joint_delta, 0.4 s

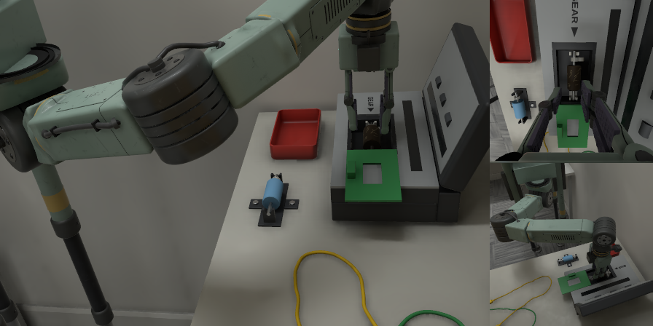R joints 36 107 -80 96 -72 98 -27, 715 131 109, 0 0 -100, 100 0 0, 34. Torso joints 522. Camera 710 -659 544, -21 82 -54, 98 17 -12

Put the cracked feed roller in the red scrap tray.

R471498486485493494510500
